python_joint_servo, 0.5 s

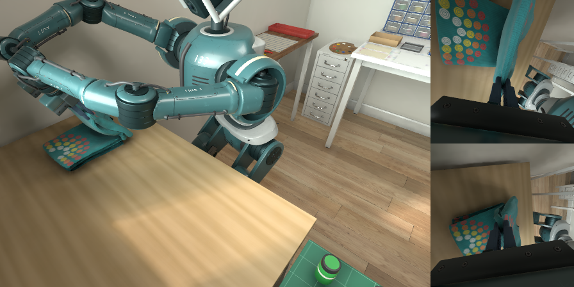R joints 119 26 -127 69 -52 104 104, 485 -236 946, -39 -14 -91, -86 -28 42, 7. L joints 97 -6 -83 53 116 -104 -8, 441 -92 947, -40 -13 -91, -87 -27 42, 6. Torso joints 275. Base. Camera 479 678 1390, -42 -64 -64, -84 55 0
right.servo_j([2.081, 0.446, -2.224, 1.211, -0.900, 1.810, 1.817])
right.gripper.move(0.007)
left.servo_j([1.686, -0.098, -1.448, 0.925, 2.030, -1.807, -0.145])
left.gripper.move(0.006)
torso.move(0.275)
base.move(0.000, 0.000, 0.000)

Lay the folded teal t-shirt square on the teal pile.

right.servo_j([1.992, 0.371, -2.240, 1.072, -0.922, 1.713, 1.755])
right.gripper.move(0.004)
left.servo_j([1.649, -0.118, -1.497, 0.821, 1.933, -1.770, -0.265])
left.gripper.move(0.004)
